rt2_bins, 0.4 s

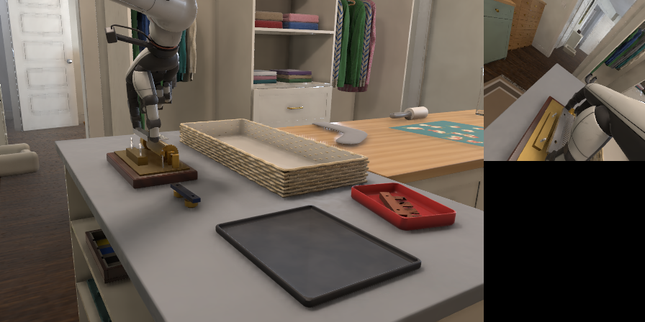R 712 -12 103, 0 0 -100, 69 73 0, 76, tips 21 0 177, 21 132 178, 9 64 89, -15 61 79, -31 60 72. Camera -135 -503 287, 92 28 -26, 29 -96 2

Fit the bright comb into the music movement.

0 118 137 126 128 128 130 141 128 128 128 128 128 128 128 128 128 128 128 128 128 128 128
